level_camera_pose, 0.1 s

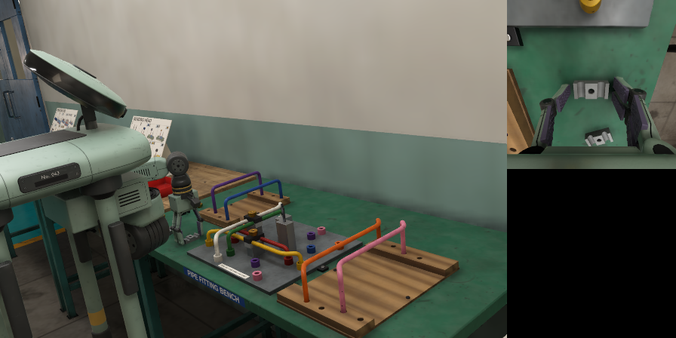R -298 637 1587, -1 100 -1, -78 -1 -63, 71. Base. Camera 652, -4 27 96, 99 13 0
R426659647499600499422499437071 B500500500

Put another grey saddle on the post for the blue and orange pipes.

R426659647499600499422499437031
